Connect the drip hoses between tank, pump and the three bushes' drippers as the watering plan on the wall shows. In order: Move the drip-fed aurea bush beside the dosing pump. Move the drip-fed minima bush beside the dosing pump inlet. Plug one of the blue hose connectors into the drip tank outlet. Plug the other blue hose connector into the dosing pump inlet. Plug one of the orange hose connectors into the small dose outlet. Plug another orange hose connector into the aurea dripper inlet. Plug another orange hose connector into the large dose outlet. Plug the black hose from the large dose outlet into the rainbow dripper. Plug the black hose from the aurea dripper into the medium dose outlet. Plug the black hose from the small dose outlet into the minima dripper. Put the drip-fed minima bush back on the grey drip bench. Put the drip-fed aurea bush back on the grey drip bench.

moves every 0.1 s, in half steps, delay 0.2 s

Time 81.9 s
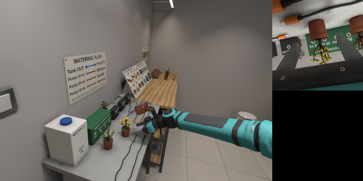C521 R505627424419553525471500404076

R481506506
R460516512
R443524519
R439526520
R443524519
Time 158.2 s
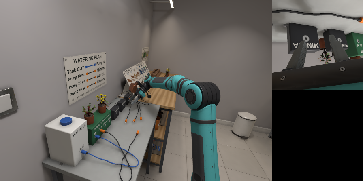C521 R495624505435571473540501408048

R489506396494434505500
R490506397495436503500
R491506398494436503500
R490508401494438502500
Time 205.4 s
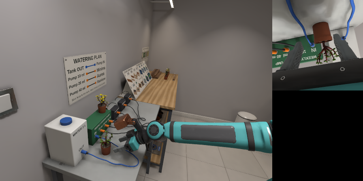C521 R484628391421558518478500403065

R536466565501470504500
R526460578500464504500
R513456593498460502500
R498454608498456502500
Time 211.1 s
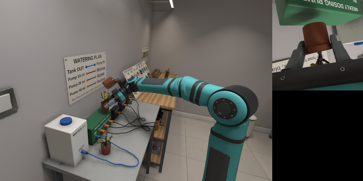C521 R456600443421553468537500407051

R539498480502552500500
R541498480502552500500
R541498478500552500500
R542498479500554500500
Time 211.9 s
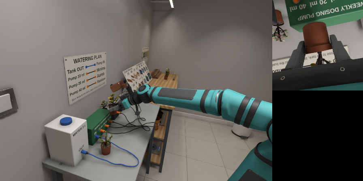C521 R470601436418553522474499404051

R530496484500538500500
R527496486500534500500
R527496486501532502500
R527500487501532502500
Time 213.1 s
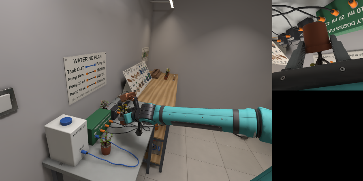C521 R489612426446552566422500437051

R519560489
R512556494
R505552497
R503542500
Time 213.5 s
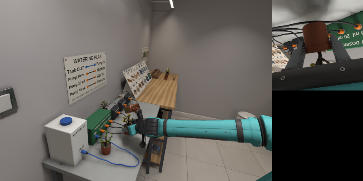C521 R494626422447553566422500438051

R503524500
hold
hold
hold
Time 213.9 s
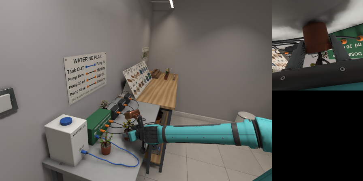C521 R495634422447553566422500438051

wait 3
R502498501
hold
hold
R500498500
hold
hold
R503498500500500500514
hold
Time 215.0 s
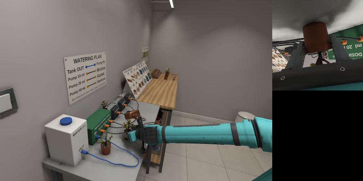C521 R495634422447553566422500438051

hold
hold
R506496492
R524490470497500498500
R545478446494500495500
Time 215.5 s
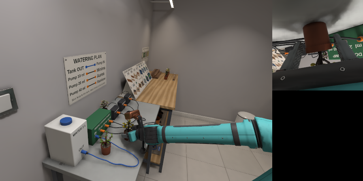C521 R495634422447553566422500438065

R564464429492498494500
R569456429491494493500
R555456450492490494500
R543452473494486495511
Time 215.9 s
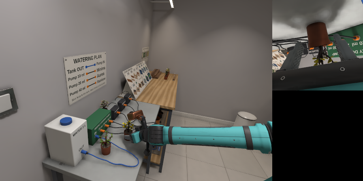C521 R501631415448556565422500438065

R539442488494482495500
R543426490492478493500
R549414491493474493500
R551410489494472492500
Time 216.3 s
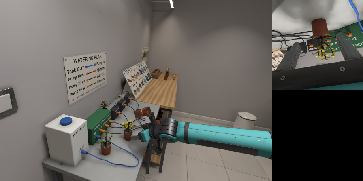C521 R510622408446560558427500432076

R547414489496474493500
R542424491495476494500
R528446493496484495500
R513472498
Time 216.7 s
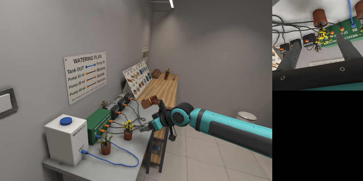C521 R519607406440565547439500421076

hold
hold
hold
hold
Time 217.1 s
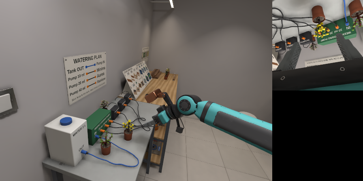C521 R523600405438567541444500417076

hold
R502502503
R501504504
hold
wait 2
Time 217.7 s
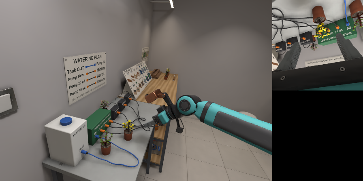C521 R523601405439567542444500417076

hold
hold
hold
hold
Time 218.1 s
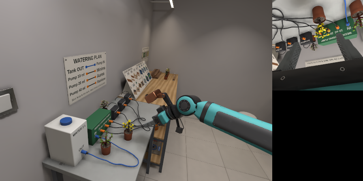C521 R523601405439567542444500417076

hold
hold
hold
hold
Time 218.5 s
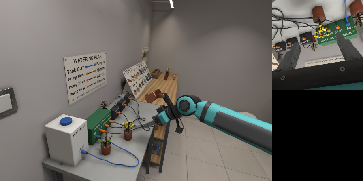C521 R523601405439567542444500417076

done
